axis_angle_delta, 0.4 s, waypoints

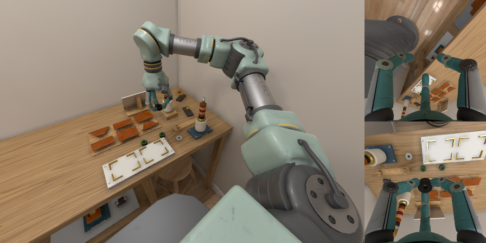R 517 -268 225, 0 1 -100, 64 77 0, 26, tips 0 -21 146, 18 10 146, -18 10 145. L 278 282 302, 0 0 -100, 50 87 0, 55, tips 0 36 146, 31 -18 146, -31 -17 146. Base. Head -39 42. Camera 91 -52 556, 58 -47 -67, -63 -78 0

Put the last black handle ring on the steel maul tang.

right position: -4.4 -15.0 5.6; rotation: -0.77 0.63 -0.12 0.3; gripper: 1.1; thumb: 0.0 1.2 -0.5; index: -1.5 -1.0 -0.8; middle: 1.6 -0.8 -0.8
left position: 0.0 0.0 0.0; rotation: 0.70 -0.71 -0.05 0.1; gripper: 5.5; thumb: 0.0 0.0 0.0; index: 0.0 0.0 0.0; middle: 0.0 0.0 0.0
base: 0.0 0.0 0.0
